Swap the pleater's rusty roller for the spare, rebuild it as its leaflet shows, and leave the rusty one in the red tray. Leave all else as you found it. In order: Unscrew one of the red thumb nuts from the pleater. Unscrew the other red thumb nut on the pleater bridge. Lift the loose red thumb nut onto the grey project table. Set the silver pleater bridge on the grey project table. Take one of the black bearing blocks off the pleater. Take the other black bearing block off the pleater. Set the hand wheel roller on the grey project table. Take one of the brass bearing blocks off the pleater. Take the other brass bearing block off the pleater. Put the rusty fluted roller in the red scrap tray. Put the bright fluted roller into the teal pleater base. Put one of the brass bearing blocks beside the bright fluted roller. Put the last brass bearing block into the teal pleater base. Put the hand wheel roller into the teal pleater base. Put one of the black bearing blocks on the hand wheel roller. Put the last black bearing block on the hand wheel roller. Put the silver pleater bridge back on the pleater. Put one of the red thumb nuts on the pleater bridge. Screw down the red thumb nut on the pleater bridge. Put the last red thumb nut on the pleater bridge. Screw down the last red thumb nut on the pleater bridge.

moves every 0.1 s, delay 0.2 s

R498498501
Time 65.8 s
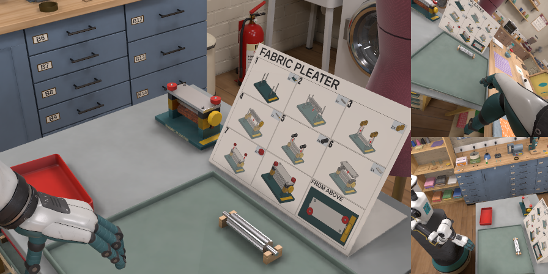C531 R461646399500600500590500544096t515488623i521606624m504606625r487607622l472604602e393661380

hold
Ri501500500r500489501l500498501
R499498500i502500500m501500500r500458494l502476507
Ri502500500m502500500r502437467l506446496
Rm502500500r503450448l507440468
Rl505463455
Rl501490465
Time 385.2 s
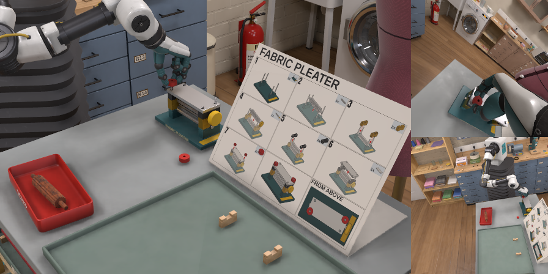C531 R483667589499600501578500563017t515530624i524561625m506564625r490543556l478542551e389633561

R500502500499500499500
R499505499
R499505499
R500504500500503500500t501514496i499494498m499491497
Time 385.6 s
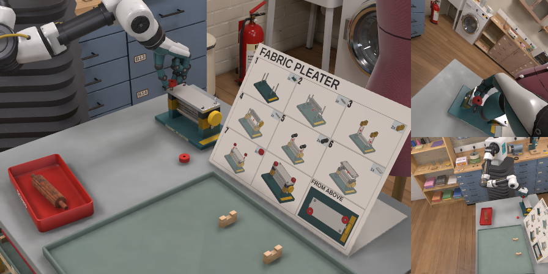C531 R483668589500600500578500563017t515530624i524561625m506564626r490543556l478542551e388634561

R500503500500520500500t501516495i499492497m499490496
R500501500499539500500t501518494i498491497m499489496
R500501500499548500500
R500501500499551500500t500517494
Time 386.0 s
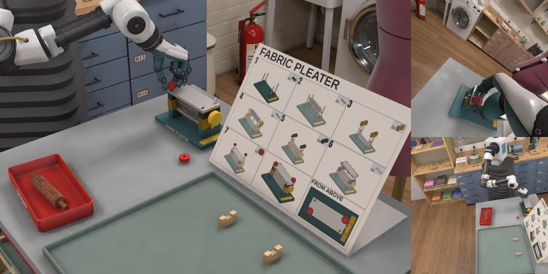C531 R483669589500600500588500547017t516531624i524561625m506564626r490543556l478542551e386636563

R500501500499551500500
R500501500499551500500
R499501499499552501500
R499501500500553501500
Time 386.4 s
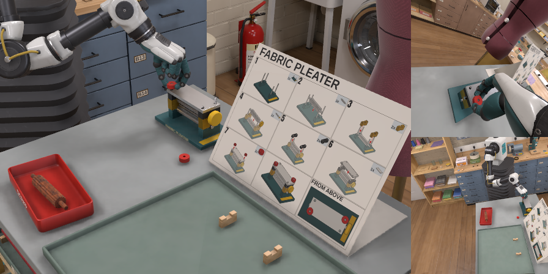C531 R483669589501600501594499467016t516531624i523561625m506564626r490543556l478542551e387654595

R499501500499553501500
R498501500499553501500t498517494m500490496
R498501501499554501500
R498501501500553501500
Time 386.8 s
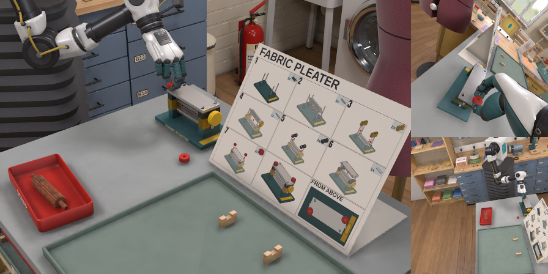C531 R484669589501600501553500415016t516531624i523561625m506563625r490543556l478542551e396656614

R498500501500537501500
R497499501500517501500t499516495i499493497m500491496
Rt500507498i500497499m500496498
R497499502500500501500t501500500i500501500m500501500
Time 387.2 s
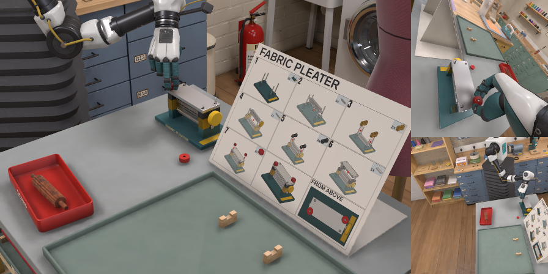C531 R484669589501600500493500400017t514531624i523560625m506564626r490543556l478542551e411651622

R497499502500483501500t501498500i500503500m500502500
R497498501500461500500t500496500i499505500m500504500
R497496501500447500500t499493500i500507500m500506500r500499502l500499501
R498495500499443500500t499493500i500507500m500505500r500498506l500498505
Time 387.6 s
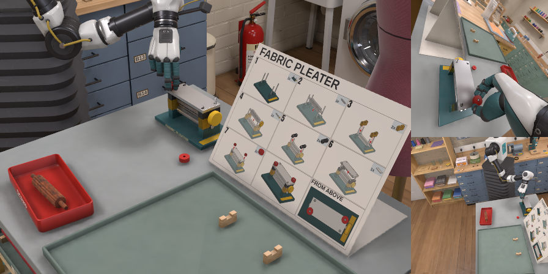C531 R484669589500600500519500402023t516528624i523564625m506566625r490543556l478542551e406653621

R499496500499443499500t500497501i500504501m500502500r500500505l500499504
R499497500500444499500r500499503l501499506
R500497501500446499500t500501500r500500502
R500498502501448500500r500500502l501499504
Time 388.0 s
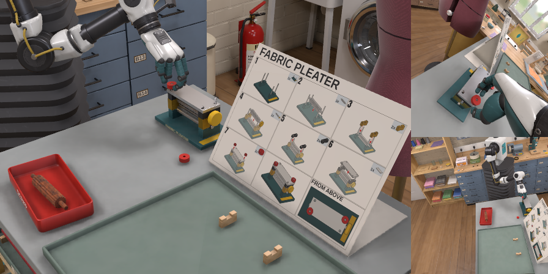C531 R483668588500600499585500448034t515522625i523571626m506571626r490541561l478540556e391656604

R499498502501449500500r500500502l500500502
R499497502501450500500r500500502
R499498502501450500500r500500502
R500498502501451500500r500500502
